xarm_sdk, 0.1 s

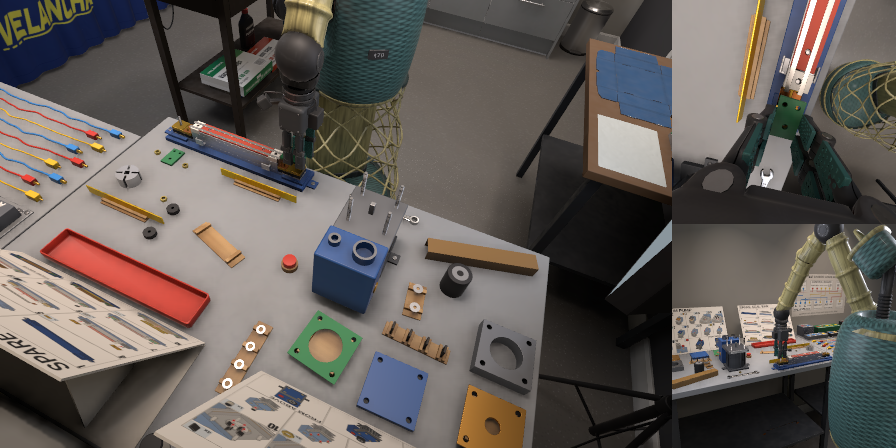R 555 -276 84, 0 0 -100, -82 57 0, 31. Base. Camera 1212 -364 668, -60 18 -78, 19 98 8
arm.set_servo_cartesian([554.8, -276.1, 83.7, 179.9, -0.3, -124.6])
arm.set_gripper_position(237)
base.move(0.0, 0.0, 0.0)

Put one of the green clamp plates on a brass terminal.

arm.set_servo_cartesian([554.8, -277.3, 80.5, 179.9, -0.3, -124.7])
arm.set_gripper_position(1)
base.move(0.1, 0.0, 0.0)
